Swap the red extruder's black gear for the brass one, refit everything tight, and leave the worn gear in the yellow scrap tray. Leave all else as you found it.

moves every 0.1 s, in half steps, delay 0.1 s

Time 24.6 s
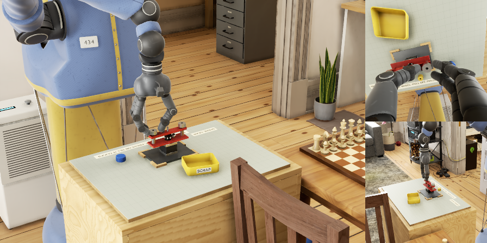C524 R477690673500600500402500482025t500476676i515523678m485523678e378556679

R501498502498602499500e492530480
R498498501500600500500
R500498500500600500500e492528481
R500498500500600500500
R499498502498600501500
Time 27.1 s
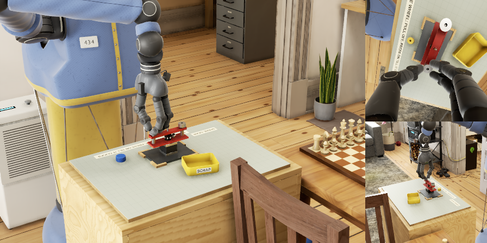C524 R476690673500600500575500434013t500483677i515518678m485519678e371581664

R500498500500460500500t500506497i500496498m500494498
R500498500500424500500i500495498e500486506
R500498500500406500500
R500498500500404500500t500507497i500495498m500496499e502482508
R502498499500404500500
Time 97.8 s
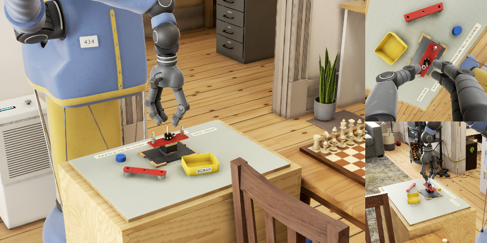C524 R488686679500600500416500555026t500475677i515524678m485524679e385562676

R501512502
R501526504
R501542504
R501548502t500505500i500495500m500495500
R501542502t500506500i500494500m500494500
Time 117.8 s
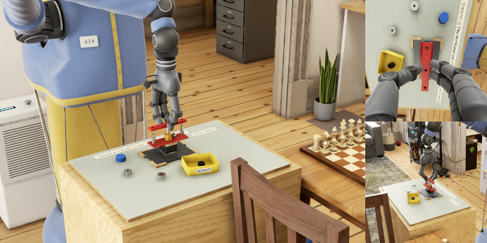C524 R487689679500600500447500585014t500481676i515517678m485517678e384568672

R501508504
R501508502
R501504502
R501500502
hold
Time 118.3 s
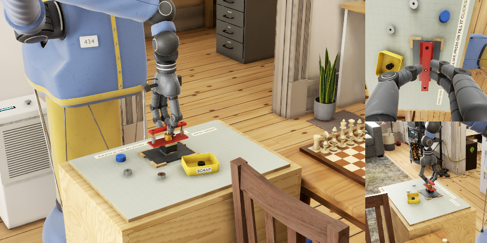C524 R487691679500600500447500585014t500481676i515517678m485517678e385570671

hold
R501506504
R501514504
R501516502
R501512502
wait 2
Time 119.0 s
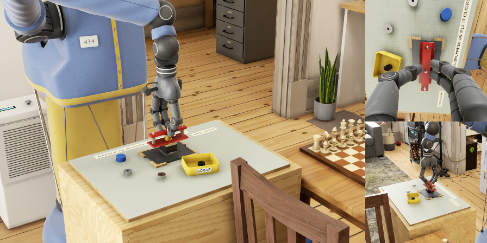C524 R488694679500600500447500585014t500481676i515517678m485517678e386572670

hold
R501498502t500505498i500495498m500495498
Rt500500499i500499500m500499500
Rt500499500i500502500m500502500
Rt500498500i500503500m500503500
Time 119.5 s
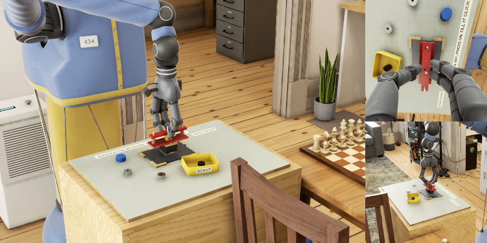C524 R488695679500600500447500585016t500480676i515517678m485518678e386572670

hold
hold
R501488504500496500500t500498500i500505500m500504500
R501468504500488500500t500498500i500504500
R501454502500474500500t500498501
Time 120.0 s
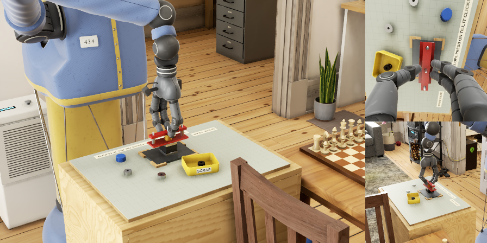C524 R488694679500600500446500584021t500477676i515521678m485521678e385572670

R500450500500460500500t500498501e489464520
R498462480500446500500e491468517
R496480445500436500500e493482511
R495502414500430500500e494496502
R492518398500426500500e501504498
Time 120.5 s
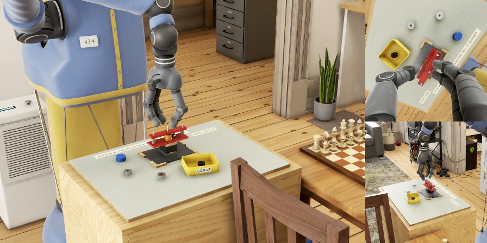C524 R487685671500600500414500551027t500475677i515524678m485524678e383564674

R491526396500426500500e510508497
R492530406500426500500e513510496
R493534423498430501500e514522490
R496540440498440499500e508542477
R498546461498452499500e504550472
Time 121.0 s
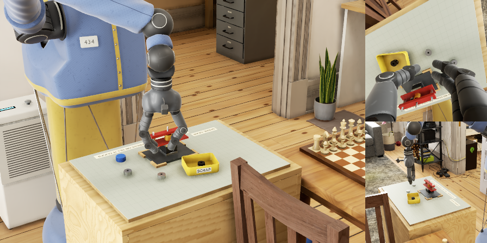C524 R485694646500600501401500487027t500475677i515524678m485524678e385565673

R497544478498466499500e501554470
R500534494498478501500e501548475
hold
R501500502
hold
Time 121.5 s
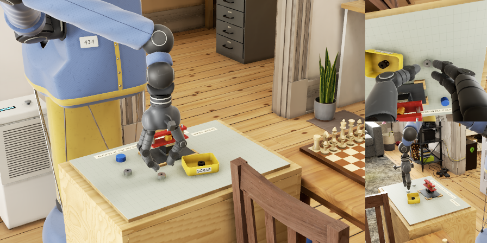C524 R484703641500600501406500465027t500475677i515524678m485524678e385576668

hold
hold
hold
R501498504
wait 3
R501516502
R501536502t500505500i500495500m500496500
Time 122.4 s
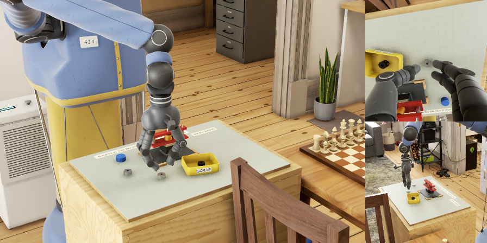C524 R484703641500600500406500465027t500475677i515524678m485524678e385576668

R499542502m500495500
R501534502t500506500i500494500
R501518502t500506500i500494500m500495500
Rt500506500i500494500m500495500
Rt500501500i500499500m500499500
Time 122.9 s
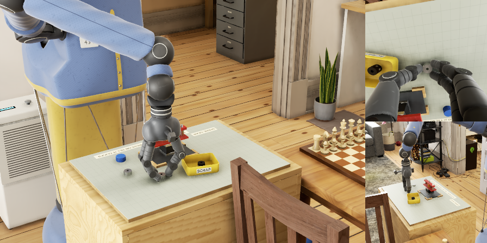C524 R484711641500600500406500465015t500481677i515518678m485519678e386581665

Rt500503498i500497498m500498499
Rt500506497i500495498m500496498
Rt500509496i500494497m500495497
R501494504500498500500t500508497m500495498
R502478506500492500500i500494498
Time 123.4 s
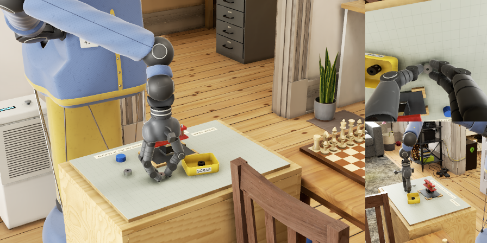C524 R484712641500600500406500465012t500483676i515516678m485517678e386581665

R504458511500482500500m500495499
R510442533500466500500
R518436559500452500500
R528434584500442500500
R532434599500432500500e525436542
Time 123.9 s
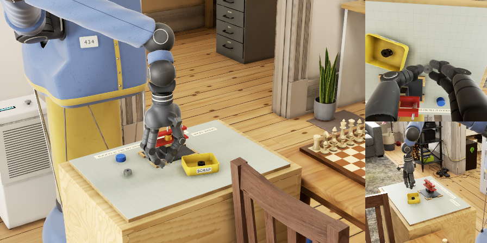C524 R486701648500600500417500444011t500483676i515517678m485517678e386573669

R535434607501426502500
R535436607501424502500
R533442601501424502500
R527454590502428499500
R523476575502436499500
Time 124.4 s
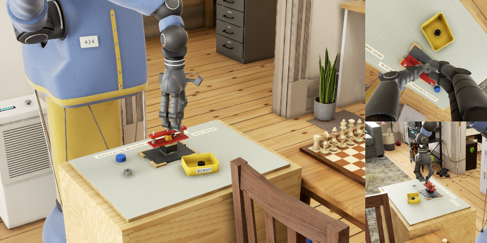C524 R495685674500600499470499405011t500483676i515517678m485517678e393555682

R517498555502446501500
R512518534502462501500
R508528519502476499500
R503520510500488500500
R501506504500496500500
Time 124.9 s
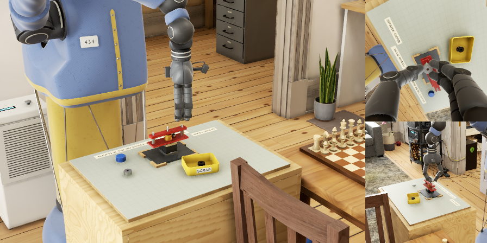C524 R499685687500600500513500401011t500483676i515517678m485517678e398552687

hold
hold
hold
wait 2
R499498504
R499502504e504500501
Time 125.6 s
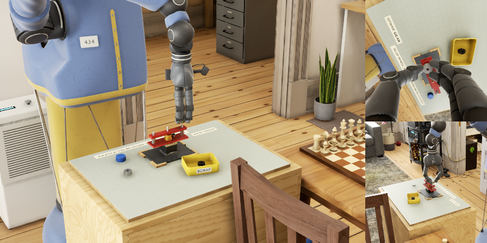C524 R499687687500600500515500401011t500483676i515517678m485517678e399552686

R499504504
R501506504
R501506502
R501506502
R501506502
